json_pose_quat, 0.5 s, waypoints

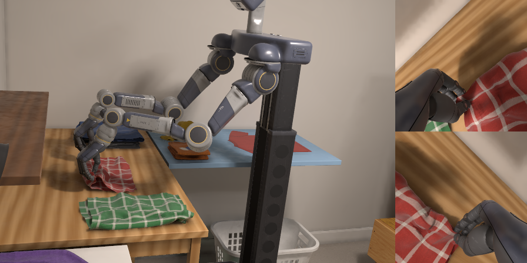R 645 -184 874, -18 -1 -98, 98 5 -18, 0, tips 16 43 123, 22 55 127, 4 53 125, -13 47 122, -27 49 109. L 642 96 875, -18 1 -98, -98 2 18, 0, tips 20 -44 123, 23 -57 127, 4 -46 122, -13 -47 122, -28 -49 109. Base. Camera 751 1622 1493, -30 -92 -27, -96 28 9
{"right": {"position": [0.645, -0.184, 0.874], "rotation": [0.062, -0.686, -0.722, 0.068], "gripper": 0.000, "thumb": [0.016, 0.043, 0.123], "index": [0.022, 0.055, 0.127], "middle": [0.004, 0.053, 0.125], "ring": [-0.013, 0.047, 0.122], "little": [-0.027, 0.049, 0.109]}, "left": {"position": [0.642, 0.096, 0.875], "rotation": [0.063, 0.697, -0.712, -0.066], "gripper": 0.000, "thumb": [0.020, -0.044, 0.123], "index": [0.023, -0.057, 0.127], "middle": [0.004, -0.046, 0.122], "ring": [-0.013, -0.047, 0.122], "little": [-0.028, -0.049, 0.109]}, "base": [0.000, 0.000, 0.000]}

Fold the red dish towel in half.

{"right": {"position": [0.668, -0.185, 0.854], "rotation": [0.081, -0.684, -0.720, 0.088], "thumb": [0.019, 0.070, 0.108], "index": [0.019, 0.033, 0.117], "middle": [0.005, 0.043, 0.120], "ring": [-0.013, 0.048, 0.122]}, "left": {"position": [0.666, 0.095, 0.854], "rotation": [0.082, 0.695, -0.710, -0.081], "thumb": [0.019, -0.071, 0.108], "index": [0.019, -0.035, 0.116], "middle": [0.005, -0.044, 0.121]}, "base": [0.001, 0.000, 0.000]}
